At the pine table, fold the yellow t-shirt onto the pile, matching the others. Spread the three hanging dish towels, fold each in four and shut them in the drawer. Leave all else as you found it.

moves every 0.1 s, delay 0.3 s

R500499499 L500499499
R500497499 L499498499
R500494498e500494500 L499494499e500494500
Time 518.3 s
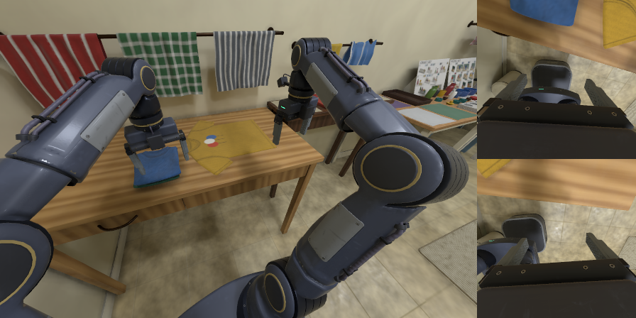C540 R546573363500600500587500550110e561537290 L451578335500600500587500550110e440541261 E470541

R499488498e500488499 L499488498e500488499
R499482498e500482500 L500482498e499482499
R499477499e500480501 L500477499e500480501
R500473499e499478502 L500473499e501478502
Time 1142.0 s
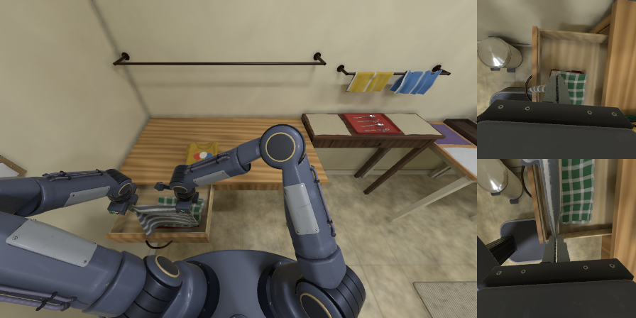C548 R450659322481598504501496600003e529562315 L387660322466594508503493600002e408544268 E500549

hold
hold
hold
hold
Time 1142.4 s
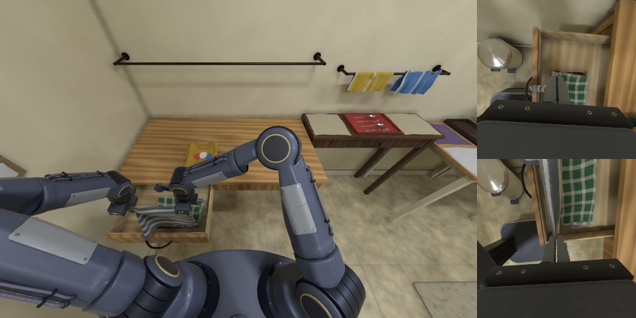C548 R449661321481598504501497600003e528563316 L386661322466594507503493600002e407545268 E500549

R502499499 L502498499
hold
hold
hold
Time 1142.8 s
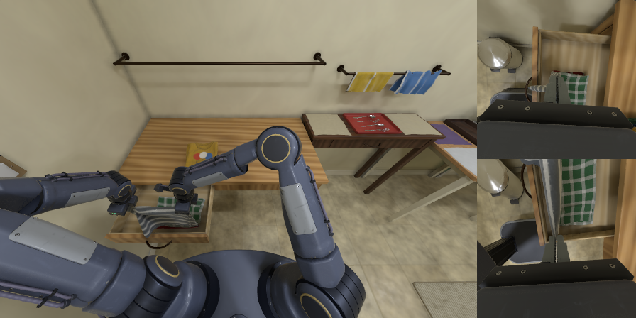C548 R449661321481598504501497600003e528563316 L386661322466594507503493600002e407545268 E500549

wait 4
R501503499 L501504499
R501509499 L501509500
R501515500 L501514500
R501518501 L500517501
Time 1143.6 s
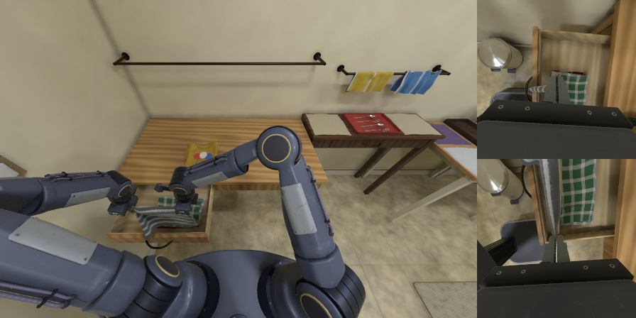C548 R449661321481598504501497600003e528563316 L386661322466594507503493600002e408545268 E500549

R501519502 L501519501
R501519502e496513507 L501519502
R501516502 L501516503
R501514504501500501500 L501514505
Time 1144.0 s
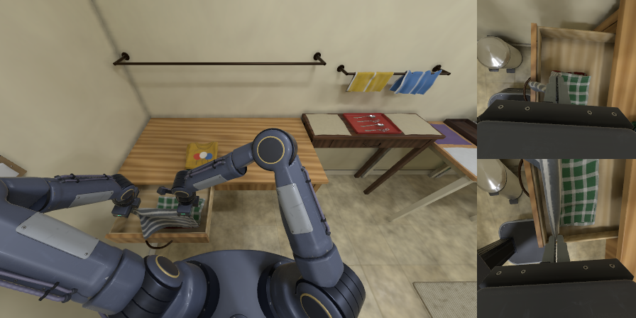C548 R449667322481598504501497600003e526566317 L386668323466594507503493600002e405548272 E500549

R501511509502500501500 L501510508501500500500
R501509513503500500500 L501509513502501500500
R502508518503501500500 L501508518502501500500
R501507520503501500500 L501507521502501500500e492514512
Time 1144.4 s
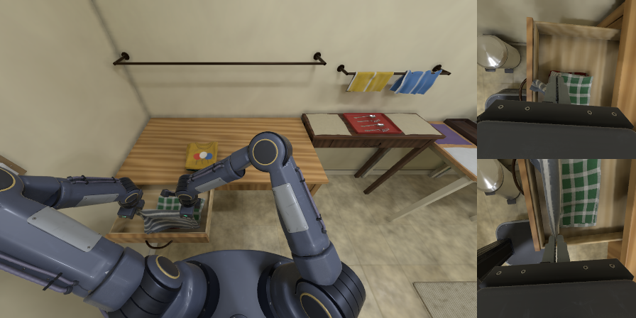C548 R449674324481598504501496600003e524570319 L386675324466594507503493600002e401553278 E500549

R501507522503501500500 L501507521502501500500
R501508521503500500500 L501508520503501501500
R502510519503500500500 L501509518503501501500
R501511517503500500500 L502510517503501500500
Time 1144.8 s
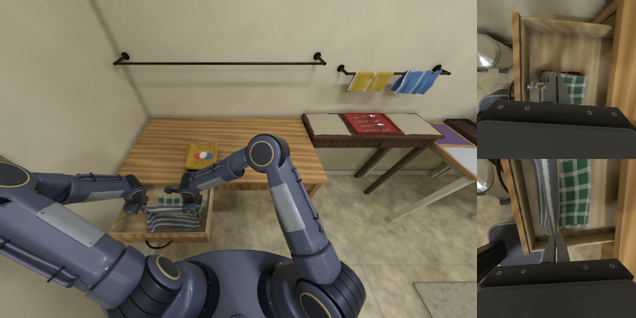C548 R449678332481598508502492600003e523573320 L386678332466594510504491599002e398557282 E500549

R501512515503501500500 L501511516
R501512515504501500500 L501512515502501500500
R501513514504501500500 L501513514503501500500
R501513514503500500500 L501513514503501500500
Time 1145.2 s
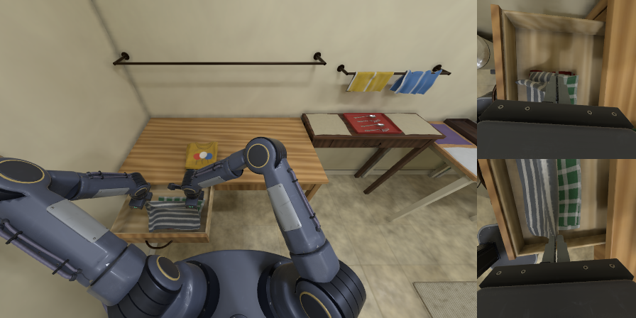C548 R449682339481598512502488599003e522577322 L387682340466593514505487599002e396563287 E500549

R501514513503500500500 L501514514503501500500
R501515514503501500500 L501514514
R501515513503501501500 L501514513503501501500
R501514513503501501500 L501514512
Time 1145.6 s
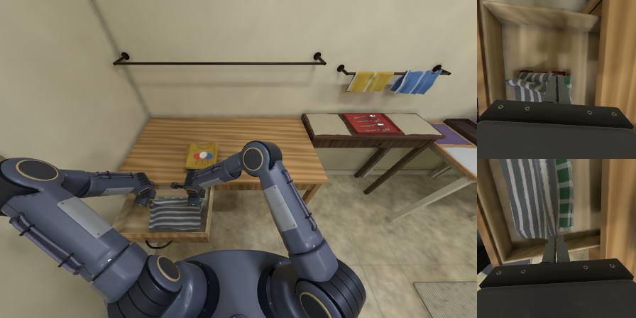C548 R449688346482597516503484599003e520581323 L387688346467593517506484598002e395568293 E500549

R502514512503500500500 L501515512503501500500
R501515512503500500500 L501515512503501500500
R501516511503501500500 L501515512503501500500
R501515511504501500500 L501515511503501500500e495519507
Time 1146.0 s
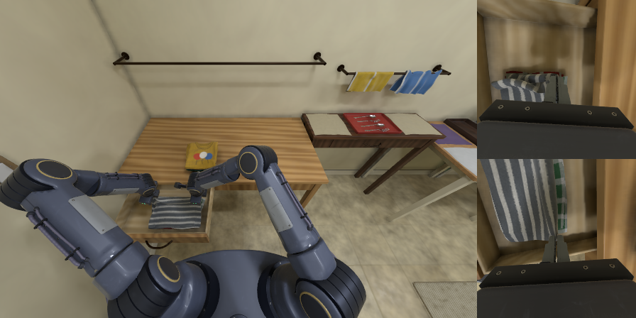C548 R449695352481596520505480598003e518586324 L387695352466592521508481598002e394575297 E500549

R501516511504500500500 L501516511503501500500
R501516511503500500500 L500516511503501500500
R501517511503501500500 L501516511503501500500
R501516511503501500500 L501516510503501500500
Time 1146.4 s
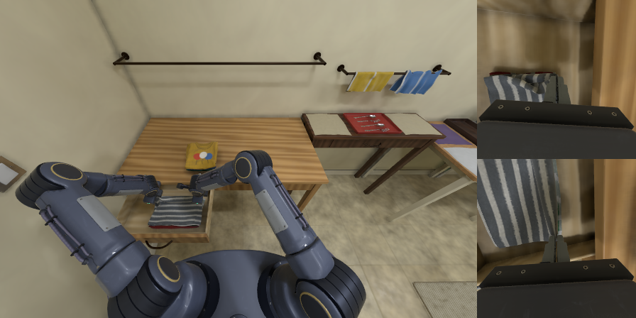C548 R449701357482595525505476597003e515591324 L387702357467591525509477597002e392582301 E500549

R501515509503500500500 L501515509503501500500
R501513507 L501513507503501500500
R501509505502501501500 L501509505
R501506503 L501506503
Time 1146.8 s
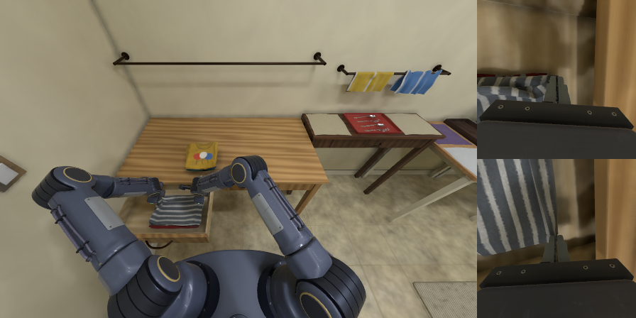C548 R450709362482594529506472596003e512597324 L387709362468590528510473596002e391590304 E500549

R501503501501500500500 L501502502501500501500
hold
L501499499
hold
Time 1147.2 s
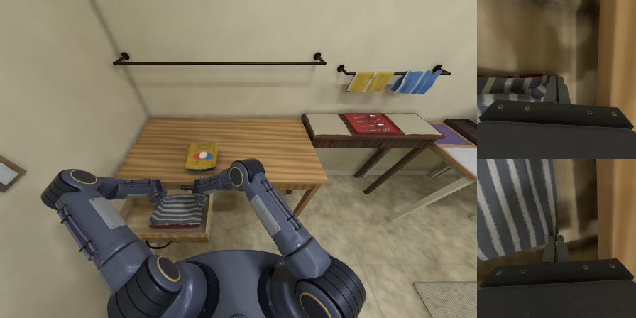C548 R449713364482593531506470595003e511601324 L387713364468590531511471595002e391595306 E500549

R501499499501500500507 L501499499500500500510
R501499500 L501499500500500500508
R501499500500500500517 L500499500500500500518
R501499501 L500499500
R501498501500500500513 L501497501500500500520
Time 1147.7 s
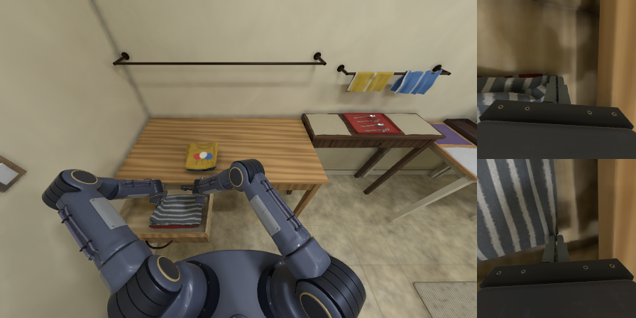C548 R450713364482593531506470595003e510602324 L387713364467589531511471595002e391595306 E500549

R501494503 L501494503
R501490505 L501490505
R501488505e508498504 L501488504501500499500
R501488503 L501488502
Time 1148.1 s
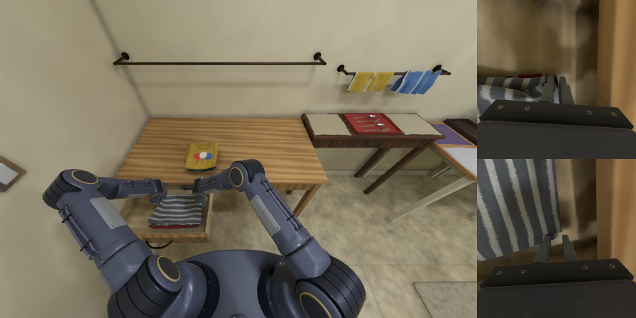C548 R450713364482593531506470595022e511602324 L387713365468590531511471595010e391595306 E500549

R501487501 L501487501500500498500
R501487500 L502487500500501496500
R501487500 L501486500500501496500
R500486499 L500486498500500496500
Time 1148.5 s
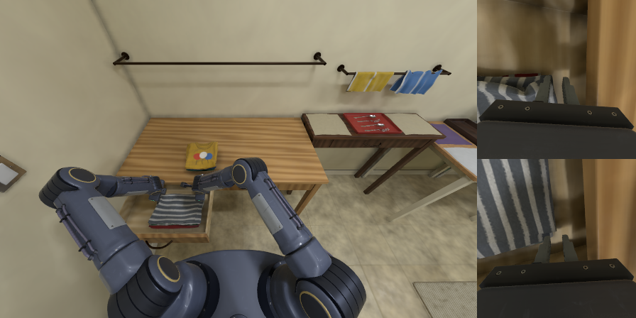C548 R450709366482593531506470595022e513600325 L387709366468590531510471595022e392592305 E500549

R501486497 L501485497500500497500
R501484494500500500503 L500484494500500497500
R502480492 L501481491501500496500
R503476489500500500505 L501476488501500495500
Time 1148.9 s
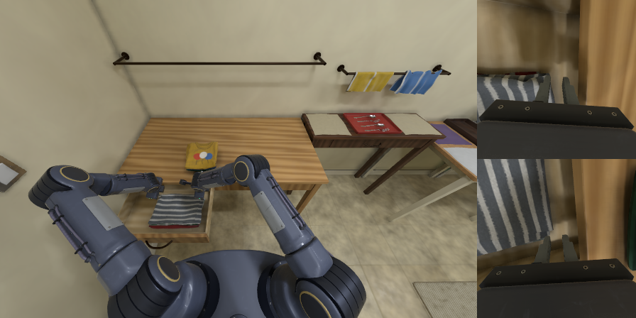C548 R450704367482593531506469595022e514597325 L387704367473591531510470595022e392587303 E500549

R504473488 L501473486501500494500
R506471487 L501472484501500494500
R507473486 L502474483501500494500
R508475486500500500504 L503476483501501494497
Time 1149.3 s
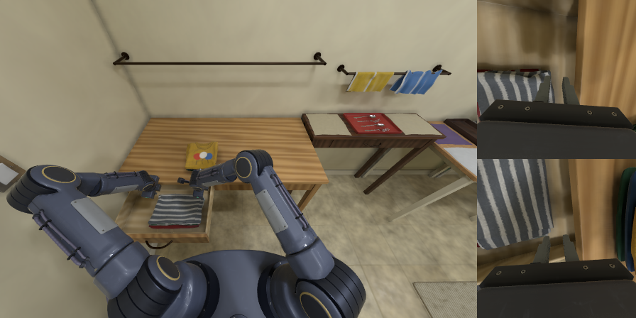C548 R450696364482593531506469595027e515589324 L387696364478592532508469595022e391580297 E500549

R508478486 L502479484502501494500
R509479486500501500500 L502481483502500494500
R511480486 L502483482502500495500
R513481486499502501503 L502484481502500496500
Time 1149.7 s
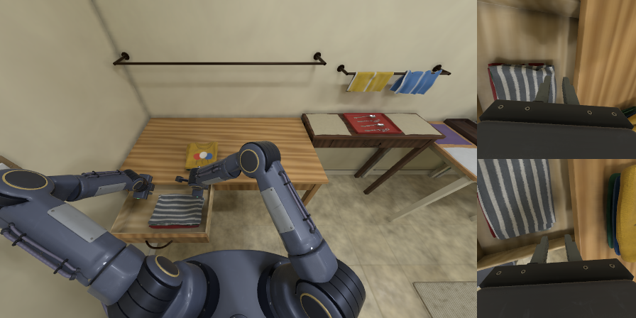C548 R452685359482593531506469595031e518578321 L387686357487593533505467594022e389571287 E500549

R516482485e515482495 L503484480502500496500
R518483485499502500500 L503485480502500496500
R520484485 L503486480502500497500
R521484485500502500504 L503487480502500497500
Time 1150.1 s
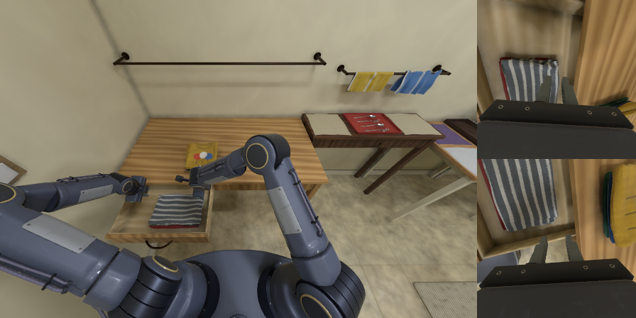C548 R457677353482593531507470595034e522569317 L388679350493593536503464593019e388566276 E500549

R523485484500502500500 L504487479502500496497e498496472
R526486484500502500500 L504488478502500496500e497498470
R527487484499502500500 L504490478502500496500e499498471
R528489484 L504492479503500496500
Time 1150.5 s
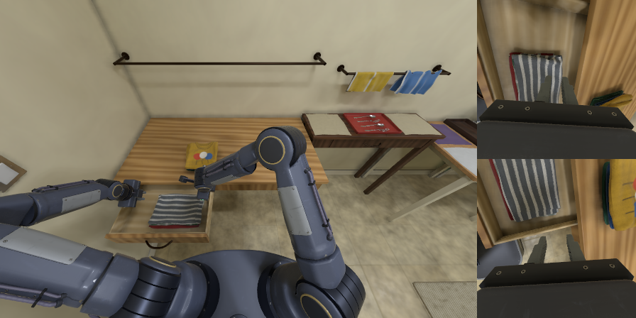C548 R463671348483593531509470595038e529561314 L388674344497592539501461592019e389561266 E500549

R527491485500501500500 L504494480502500497500
R525493487500501500503 L504495481502500497500
R519495489 L503496485
R515497493499501500500 L502498489501500498500
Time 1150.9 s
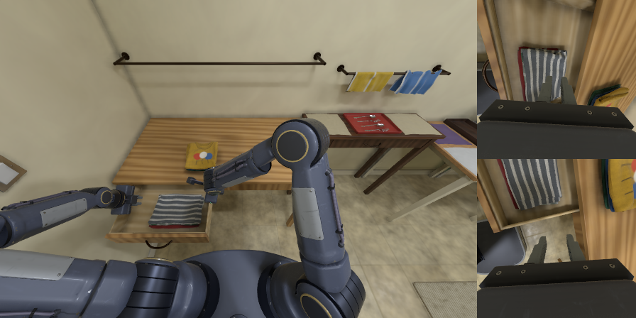C548 R475665341483594531512471595038e536553309 L390669334503591542499458591016e389560254 E500549

R508498496500501500500
hold
hold
hold
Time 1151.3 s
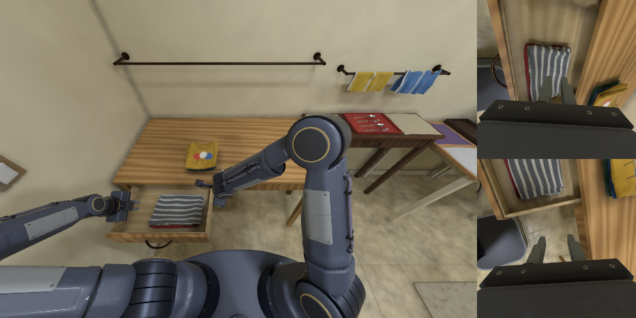C548 R483663337483594531514471595041e541548305 L391667328506590544497456590016e389559247 E500549

hold
hold
L500500492501500500497
L498501485503500500500
L497503478505500500500
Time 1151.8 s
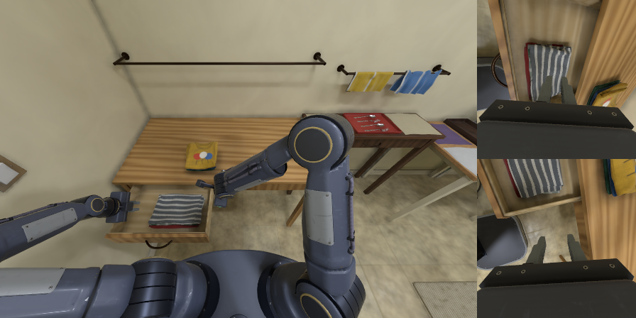C548 R483663337484594531514471595041e541548305 L391668328506590544497456590016e389560246 E500549

L495505474506500500500
L495508471507499500497
L494510470508499500496
L494512472508499500500
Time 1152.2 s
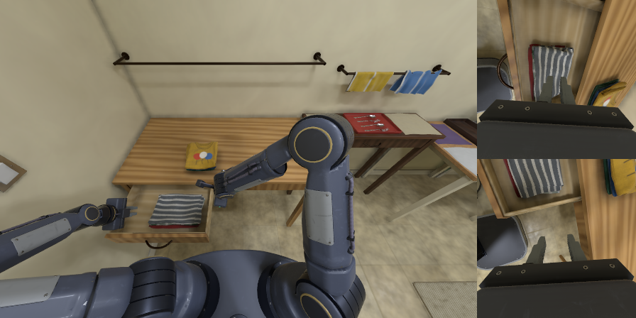C548 R483663337484594531514471595041e541548305 L390669321506588548497452588013e389561240 E500549

L494512475507500500500
L495511480506500500500e501526466
L497509485505500500500e502516479
L499508490504500500500e501504494
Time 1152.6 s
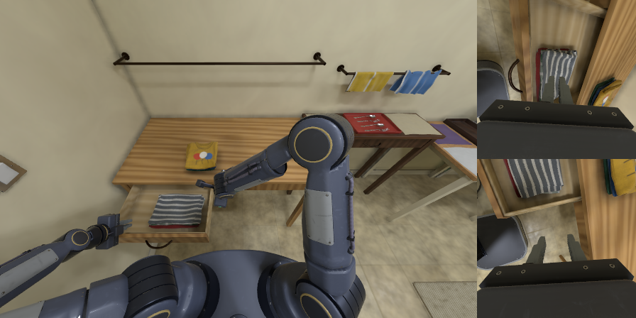C548 R483663337484594531514471595041e541548305 L387673310506582557496443582008e389569223 E500549

L498508490504500500503e500499500
L497508491504500501503e499500500
L496509491505500501503e498504500
L497510491505500501503e498505499
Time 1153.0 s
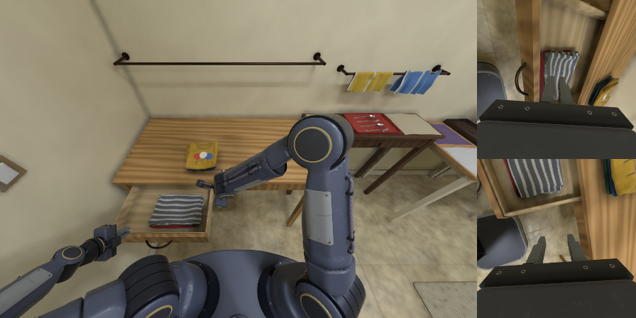C548 R483663337484594531514471595041e541548305 L385678305506578563496437578008e390576213 E500549

L496511490506500501496e498508497
L495515489507499502500e497516491
L494521487509499503489e495526488
L494526487511500503500e494534486
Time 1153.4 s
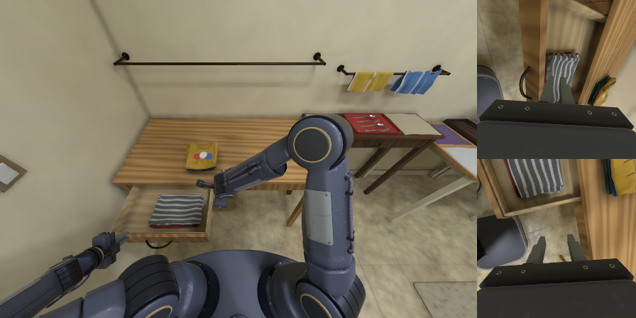C548 R483663337484594531514471595041e541548305 L384682301505573568496432573011e389577213 E500549

L494529488511500503500e495540484
L495530492511500503500e496544485
L496528495511499503500e497543488
L497528500509500502500e495540496
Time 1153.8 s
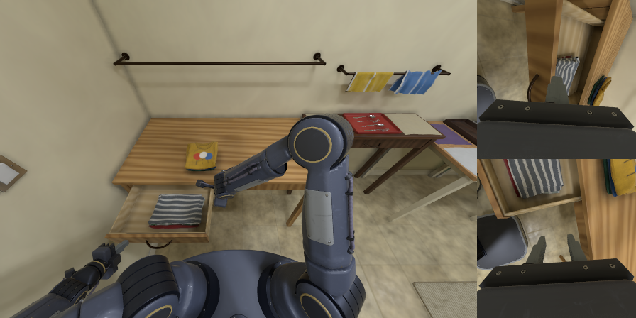C548 R483663337484594531514471595041e541548305 L381691296503564577498423564000e387586209 E500549

L497526505506500501500e492533505
L498523510505500500500e490528511
L499520511504500500500e489524515
L500515510503500500500e493520511
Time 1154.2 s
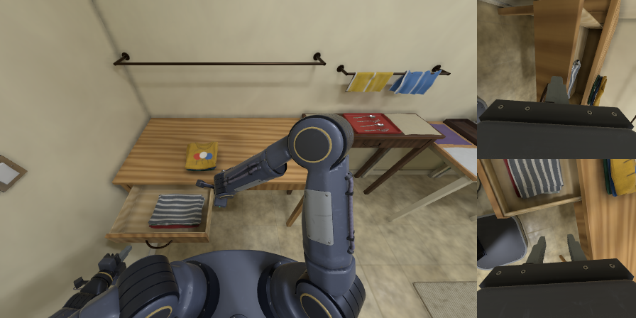C548 R483663337484594531514471595041e541548305 L379703295501552585500415552000e386604204 E500549

L500510507502500500500e497514505
L500505504e499509502
Le500503500
hold
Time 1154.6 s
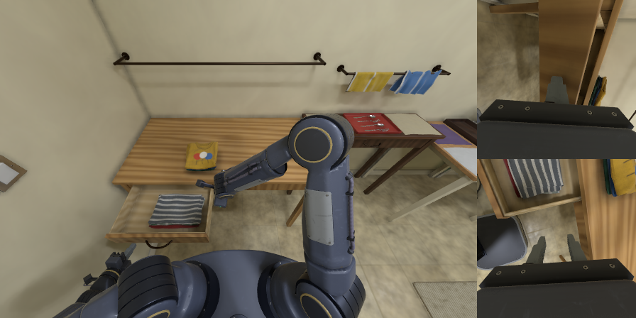C548 R483663337484594531514471595041e541548305 L378711299501548588500412548000e382614209 E500549

L501499499
L501499500
L501499504
L501499508
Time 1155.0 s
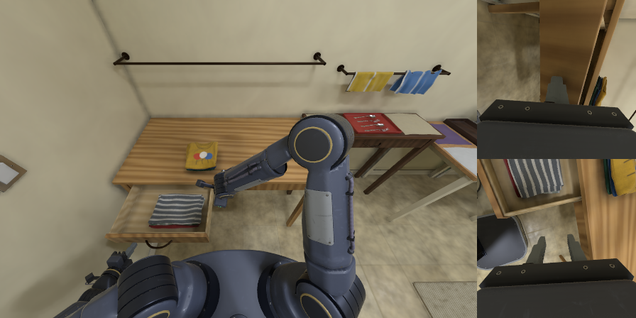C548 R483663337484594531514471595041e541548305 L378712300501547588500412547000e382617209 E500549

L501499511
L501499511
L501499512
L501499514501500500500
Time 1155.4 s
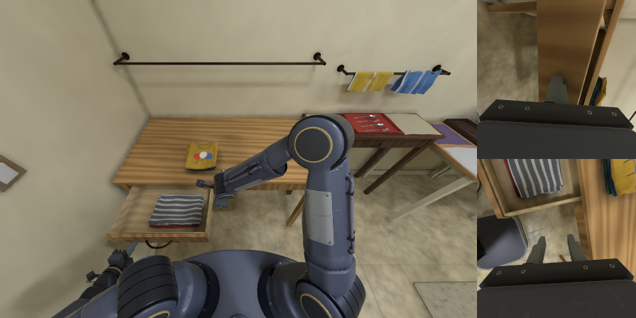C548 R483663337484594531514471595041e541548305 L378712302501547588500412547000e381617210 E500549

L501499516
L501499517
L501499520e496508509
L501499522e495509512
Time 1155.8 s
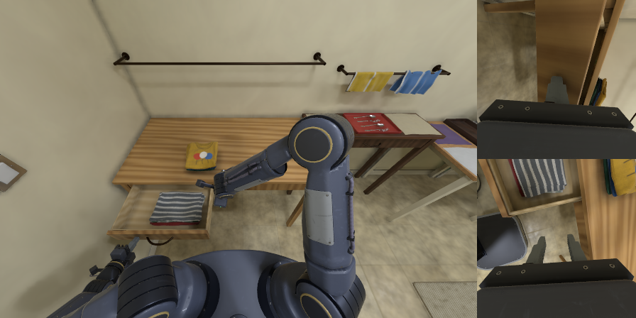C548 R483663337484594531514471595041e541548305 L378712306501547588500412547000e381619212 E500549

L501499525e495511513
L501499526501500500500e496513512
L501499527e497514511
L501499527e497514512
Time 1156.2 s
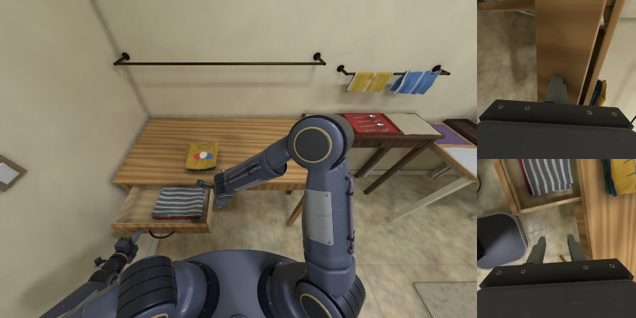C548 R483663337484594531514471595041e541548305 L378712315501547588500412547000e379623215 E500549

L501499528e497514513
L501499528e497514514
L501499527501500500500e497513515
L501499527e497513516
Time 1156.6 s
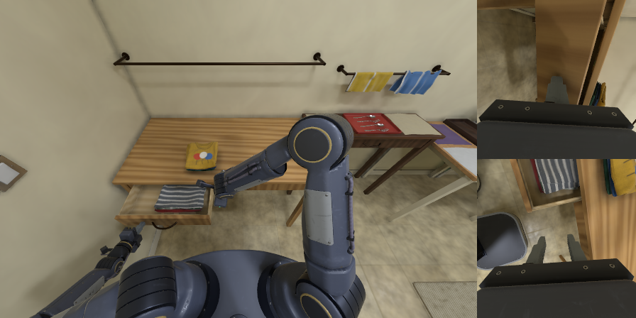C548 R483663337484594531514471595041e541548305 L378712327501546589500411546000e378628219 E500549

L501499527e498514516
L502499527e499515516
L502499527501500500500e499514517
L502499527
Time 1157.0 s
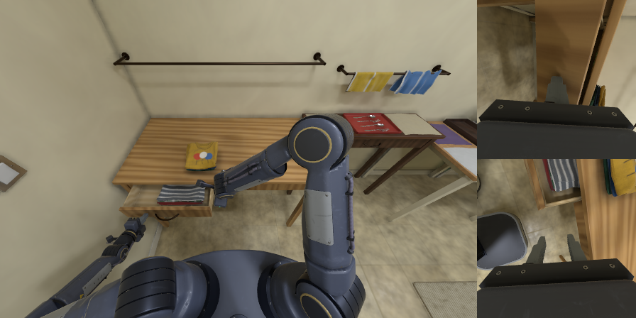C548 R483663337484594531514471595041e541548305 L378712338500546589500411546000e377634225 E500549

L502499528
L502499527
L502499527
L502499527501501501500
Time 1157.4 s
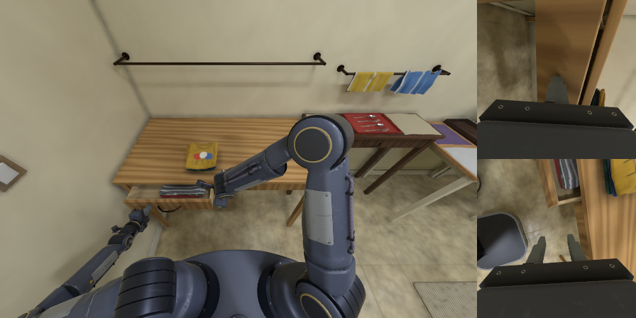C548 R483663337484594531514471595041e541548305 L378712349500545589500411545000e377641231 E500549

L502499525
L502498523501500500500
L502498520
L502498519
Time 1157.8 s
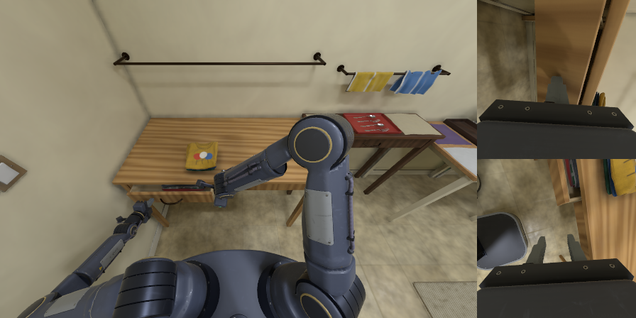C548 R483663337484594531514471595041e541548305 L378712359500545589500411545000e377646239 E500549

L502498517
L502498515
L502498513
L502498512
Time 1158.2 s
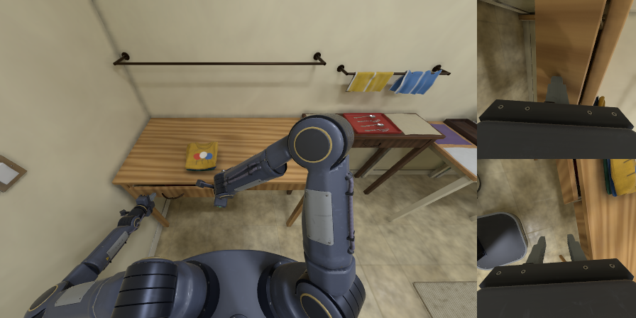C548 R483663337484594531514471595041e541548305 L378712367500545589500411545000e378650245 E500549

L502498511
L502498509
L502498507
L502498506
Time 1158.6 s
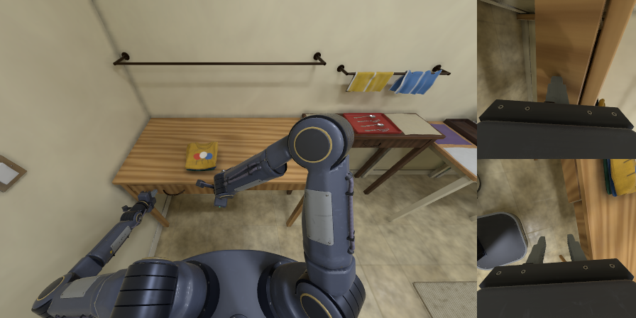C548 R483663337484594531514471595041e541548305 L378712374500545589500411545000e378651251 E500549

hold
hold
L502498500
hold
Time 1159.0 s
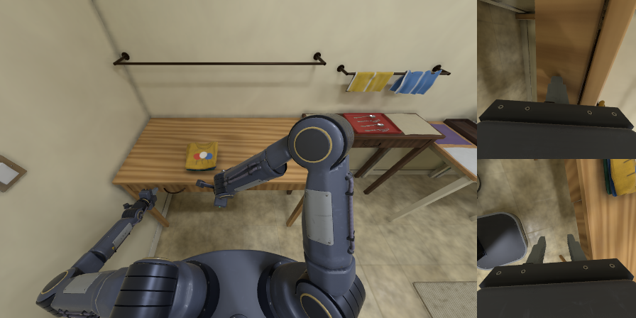C548 R483663337484594531514471595041e541548305 L378712377500545590500410545000e378651254 E500549

hold
L502498502
L502498504
L502498505
L502498504
L502498504
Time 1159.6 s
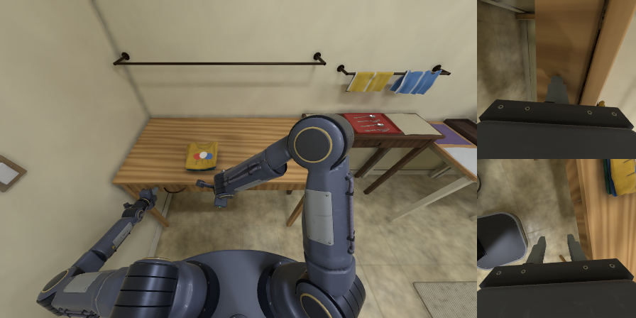C548 R483663337484594531514471595041e541548305 L378712377500545590500410545000e378651255 E500549

L502498504
L502498504
L502498505
L502498506
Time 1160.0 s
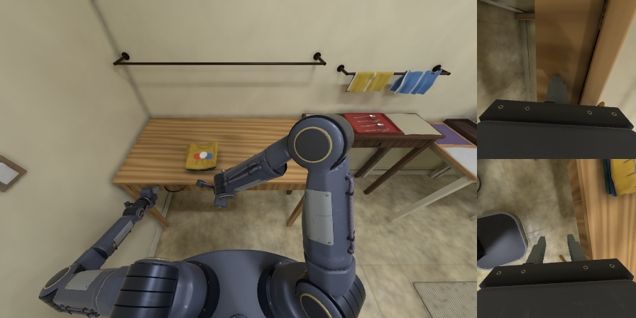C548 R483663337484594531514471595041e541548305 L378712379500545589500411545000e378651257 E500549

L502498507
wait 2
L502498501
L502497495
L502495485
